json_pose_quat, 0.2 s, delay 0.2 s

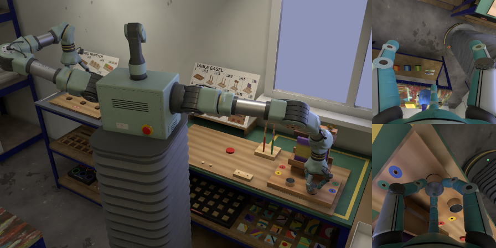R 217 -698 75, -2 -1 -100, -10 99 -1, 34, tips 0 -25 146, 23 13 146, -21 12 146. L 243 459 441, 0 0 -100, 48 -88 0, 142, tips 0 82 147, 71 -41 147, -71 -41 147. Base. Camera -1136 -600 1131, 81 29 -50, 32 -95 -3
{"right": {"position": [0.217, -0.698, 0.075], "rotation": [0.010, 0.051, -0.999, 0.004], "gripper": 0.034, "thumb": [0.000, -0.025, 0.146], "index": [0.023, 0.013, 0.146], "middle": [-0.021, 0.012, 0.146]}, "left": {"position": [0.243, 0.459, 0.441], "rotation": [0.001, 0.969, 0.246, -0.001], "gripper": 0.142, "thumb": [0.000, 0.082, 0.147], "index": [0.071, -0.041, 0.147], "middle": [-0.071, -0.041, 0.147]}, "base": [0.000, 0.000, 0.000]}

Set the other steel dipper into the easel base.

{"right": {"position": [0.218, -0.698, 0.066], "gripper": 0.019, "thumb": [0.000, -0.013, 0.141], "index": [0.008, 0.003, 0.139], "middle": [-0.007, 0.003, 0.140]}, "left": {"rotation": [0.002, 0.969, 0.246, -0.001]}}
